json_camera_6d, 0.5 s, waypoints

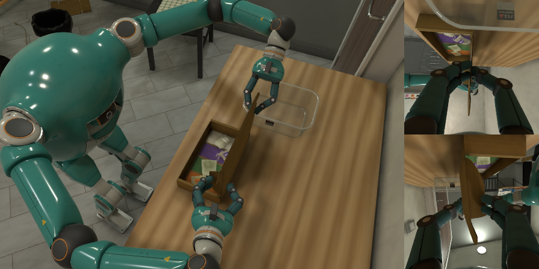R 42 126 742, 18 -54 82, -98 -18 10, 34, tips 0 -26 145, 12 25 146, -12 25 146. L 155 -75 883, -30 95 12, 92 32 -23, 0, tips 0 6 145, 12 -7 146, -12 -7 146. Base. Camera 818, 1 -58 -82
{"right": {"position": [0.042, 0.126, 0.742], "rotation": [-0.095, 0.823, 0.560, -0.979, -0.180, 0.099], "gripper": 0.034, "thumb": [0.000, -0.026, 0.145], "index": [0.012, 0.025, 0.146], "middle": [-0.012, 0.025, 0.146]}, "left": {"position": [0.155, -0.075, 0.883], "rotation": [0.255, -0.037, 0.966, 0.918, 0.324, -0.230], "gripper": 0.000, "thumb": [0.000, 0.006, 0.145], "index": [0.012, -0.007, 0.146], "middle": [-0.012, -0.007, 0.146]}, "base": [0.000, 0.000, 0.000]}

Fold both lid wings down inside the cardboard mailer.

{"right": {"position": [0.046, 0.118, 0.748], "rotation": [-0.095, 0.823, 0.560, -0.979, -0.180, 0.099], "gripper": 0.034, "thumb": [0.000, -0.026, 0.146], "index": [0.012, 0.024, 0.146], "middle": [-0.012, 0.024, 0.147]}, "left": {"position": [0.155, -0.075, 0.883], "rotation": [0.255, -0.036, 0.966, 0.918, 0.323, -0.230], "gripper": 0.000, "thumb": [0.000, -0.021, 0.128], "index": [0.012, 0.015, 0.135], "middle": [-0.012, 0.014, 0.135]}, "base": [0.000, 0.000, 0.000]}
